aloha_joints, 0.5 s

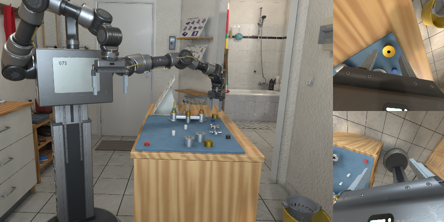R joints 141 -12 -121 91 -44 48 -161, 452 61 1144, 0 0 -100, 0 -100 0, 110. L joints 1 101 -67 39 -43 55 -16, 95 907 937, 0 -1 -100, 96 28 0, 61. Torso joints 733. Base. Camera 1456 -259 1292, -85 49 -21, 49 87 3
[0.010, 1.763, -1.177, 0.686, -0.747, 0.967, -0.287, 0.55, 2.458, -0.202, -2.118, 1.595, -0.763, 0.846, -2.803, 1.00, 0.733, 0.000, 0.000, 0.000]

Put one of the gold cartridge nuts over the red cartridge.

[0.002, 1.731, -1.168, 0.670, -0.728, 0.952, -0.278, 0.55, 2.458, -0.203, -2.118, 1.593, -0.763, 0.847, -2.804, 1.00, 0.733, 0.000, 0.000, 0.000]
